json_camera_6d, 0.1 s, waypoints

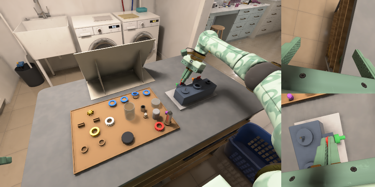R 230 -74 677, -34 78 52, -43 -62 65, 3. L -493 239 393, -18 38 91, 91 -29 30, 110. Base. Head -25 44. Camera 525, 0 -72 -70
{"right": {"position": [0.230, -0.074, 0.677], "rotation": [-0.834, 0.004, -0.552, -0.433, -0.625, 0.650], "gripper": 0.003}, "left": {"position": [-0.493, 0.239, 0.393], "rotation": [-0.382, -0.876, 0.295, 0.906, -0.293, 0.304], "gripper": 0.110}, "base": [0.000, 0.000, 0.000], "head": [-0.437, 0.769]}

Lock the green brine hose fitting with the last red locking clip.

{"right": {"position": [0.230, -0.069, 0.682], "rotation": [-0.837, -0.001, -0.546, -0.424, -0.628, 0.652], "gripper": 0.000}, "left": {"position": [-0.494, 0.238, 0.393], "rotation": [-0.386, -0.870, 0.306, 0.906, -0.297, 0.301], "gripper": 0.110}, "base": [0.000, 0.000, 0.000], "head": [-0.434, 0.772]}
